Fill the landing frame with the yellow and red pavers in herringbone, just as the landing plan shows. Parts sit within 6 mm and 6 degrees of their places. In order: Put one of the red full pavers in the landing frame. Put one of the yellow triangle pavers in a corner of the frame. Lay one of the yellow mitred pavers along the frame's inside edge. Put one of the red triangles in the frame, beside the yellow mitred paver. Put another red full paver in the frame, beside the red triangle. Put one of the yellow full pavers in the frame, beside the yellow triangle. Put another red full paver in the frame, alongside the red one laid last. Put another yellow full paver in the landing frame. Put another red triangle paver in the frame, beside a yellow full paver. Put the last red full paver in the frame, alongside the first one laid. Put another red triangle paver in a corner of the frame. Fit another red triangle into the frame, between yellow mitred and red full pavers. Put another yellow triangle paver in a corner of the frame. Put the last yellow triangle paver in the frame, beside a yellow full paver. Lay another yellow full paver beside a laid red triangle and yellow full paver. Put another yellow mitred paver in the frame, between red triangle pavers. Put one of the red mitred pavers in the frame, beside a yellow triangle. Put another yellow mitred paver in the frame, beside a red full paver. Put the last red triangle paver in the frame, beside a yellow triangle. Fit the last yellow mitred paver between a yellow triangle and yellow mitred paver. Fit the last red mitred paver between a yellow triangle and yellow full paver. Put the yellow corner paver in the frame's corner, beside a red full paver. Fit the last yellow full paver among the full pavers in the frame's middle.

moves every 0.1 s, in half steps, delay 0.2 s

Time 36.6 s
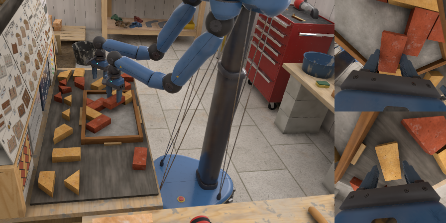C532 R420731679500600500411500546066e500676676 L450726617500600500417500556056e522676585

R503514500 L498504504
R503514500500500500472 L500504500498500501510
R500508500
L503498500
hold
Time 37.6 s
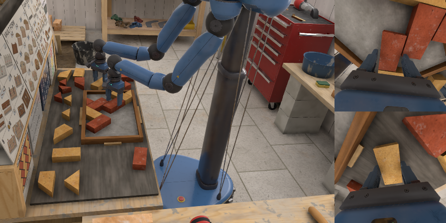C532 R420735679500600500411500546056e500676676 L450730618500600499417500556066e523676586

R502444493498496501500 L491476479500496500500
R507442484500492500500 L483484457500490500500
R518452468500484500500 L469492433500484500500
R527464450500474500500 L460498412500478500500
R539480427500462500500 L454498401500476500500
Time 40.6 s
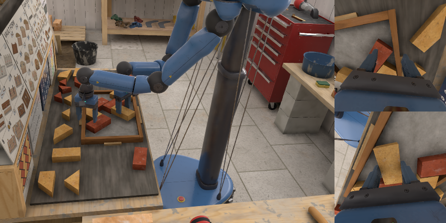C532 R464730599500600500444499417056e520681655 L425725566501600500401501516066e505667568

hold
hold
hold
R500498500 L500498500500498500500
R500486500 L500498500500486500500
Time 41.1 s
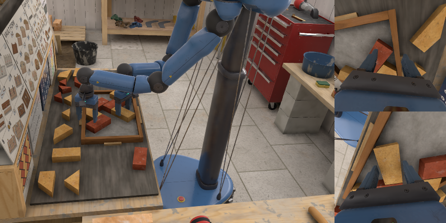C532 R464731600499600500444500417066e521681655 L426725566500600500401500516066e505667568

R500474503500502500500 L500500500500474500500
R496470524500508500500 L500500497500460500500
R492472550500514500500 L500498497500448500500
R487484580499522498500 L500498500500440500500
R485496602500530497500 L500498500498436501500
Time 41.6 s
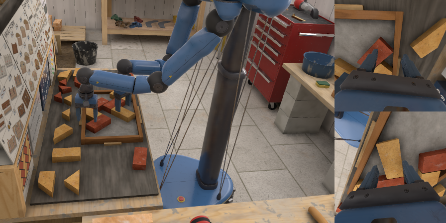C532 R463726603499600500441499419066e521682656 L425725566501600500400501491066e505667568

R481500617502534499500 L499500498498436501500
R480500622501536502500 L500500497500436500500
R480500622501536502500 L500500497500436500500
R481500623502536499500 L500498497500436500500
R481500623502536499500 L500498497500436500500
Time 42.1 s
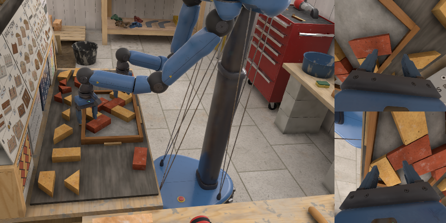C532 R458725633499600499419499441066e527684667 L425725565500600500424500435066e505667567

R479502624503536500500 L500500497500436500500
R479502624503536500500 L502500499500436500500
R478500623501536502500 L502500499500436500500
R478498623501536502500 L500500497500436500500
R479498624502536499500 L500500497500436500500
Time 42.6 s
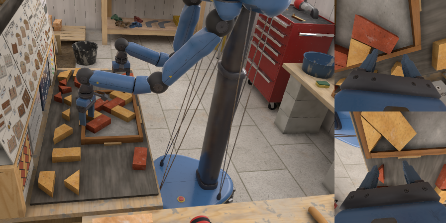C532 R452725668500600500404500472066e530685673 L425725565500600500476500403066e505667567

R478500626502536499500 L499498498500436500500
R476500624503536500500 L499498498500436500500
R476500624503536500500 L500500497501436502500
R478500623503534500500 L502500499501438502500
R482500612502532499500 L502500499500444500500
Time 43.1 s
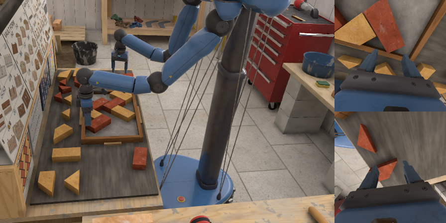C532 R446725702500600499400500507066e522684679 L425725564500600500538500407066e505667567

R484498595500528500500 L500500500500452500500
R487498570501520502500 L500498500500464500500
R491498546503512500500 L502498499500476500500
R495498522503506500500
L502500499500498500500
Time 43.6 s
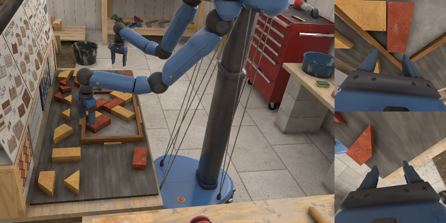C532 R442725728500600499405500532066e511680690 L425725564500600500575500434066e505667567

L500500500
R502500499500500500500
B500500501
R500500500 B499498506
B498494517
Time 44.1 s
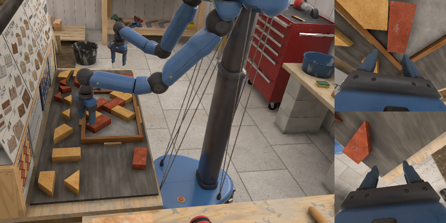C532 R441725729500600500406500533066e510679691 L425725564500600500577500436066e505667567

B497490530
B496486540
B495482550
B494479559
B494477566
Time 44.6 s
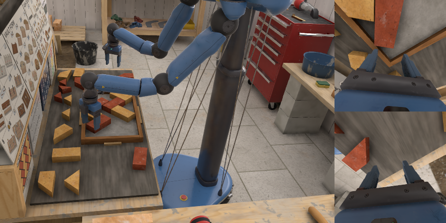C532 R432725720500600500403500523066e505679690 L433725554500600500583500444066e511667566

B493475571
B493474574
B493474574
B493475573
B493476570
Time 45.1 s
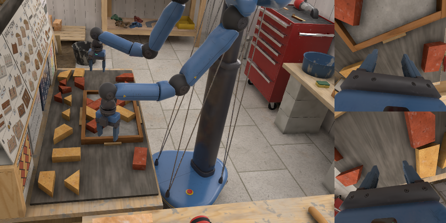C532 R411725694500600500400500496066e491679685 L457725534500600500595500468066e529667566

B494477564
B495480557
B495483549
B496487538
B497491526
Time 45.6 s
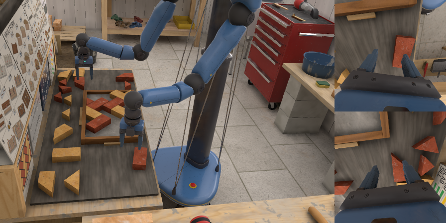C532 R399725666500600500404500472066e478679676 L483725522500600500600500493066e545667571

B499495515
hold
hold
hold
hold
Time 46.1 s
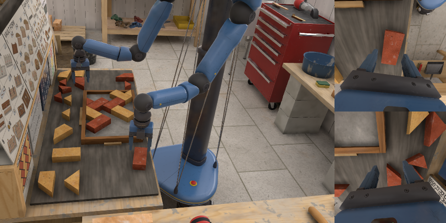C532 R397725657500600500406500465066e475679672 L491725520500600500600500500066e551667574

hold
R478500510500504500500
R452502520500508500485
R427502533500510500500
R407504541500514500500
R407506541500514500500
